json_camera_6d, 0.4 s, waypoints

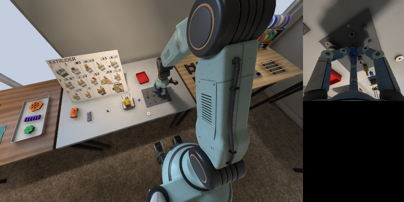R 68 -74 749, -1 48 88, -67 65 -36, 18, tips 0 -17 146, 15 9 146, -14 9 146. Base. Head -17 61. Camera 1450, 0 -48 -88
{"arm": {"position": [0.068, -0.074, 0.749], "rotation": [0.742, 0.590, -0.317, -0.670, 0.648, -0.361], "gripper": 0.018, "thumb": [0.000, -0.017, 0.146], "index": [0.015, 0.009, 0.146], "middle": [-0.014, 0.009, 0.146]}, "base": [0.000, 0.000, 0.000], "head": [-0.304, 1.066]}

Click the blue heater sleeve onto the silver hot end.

{"arm": {"position": [0.068, -0.070, 0.756], "rotation": [0.742, 0.590, -0.317, -0.670, 0.649, -0.362], "gripper": 0.003, "thumb": [0.000, -0.009, 0.142], "index": [0.005, 0.003, 0.141], "middle": [-0.005, 0.003, 0.141]}, "base": [0.000, 0.000, 0.000], "head": [-0.304, 1.066]}
